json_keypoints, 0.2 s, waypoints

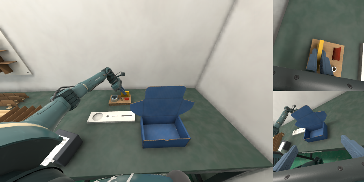R 280 -314 329, 54 67 -52, 56 -74 -37, 110. L 622 336 61, 22 -49 -84, -91 -41 0, 8. Base. Head 22 36. Camera 111 33 497, 76 30 -58, 37 -93 0
{"right": {"points": [215.3, -394.1, 391.4, 243.2, -266.0, 353.4, 316.2, -362.2, 305.2]}, "left": {"points": [594.7, 394.5, 162.1, 608.6, 330.1, 60.8, 634.4, 341.9, 60.9]}, "base": [0.0, 0.0, 0.000], "head": [0.380, 0.620]}

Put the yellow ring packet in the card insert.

{"left": {"points": [594.7, 394.6, 160.3, 609.8, 330.7, 59.1, 633.3, 341.3, 59.1]}, "base": [-0.1, 0.0, 0.000]}
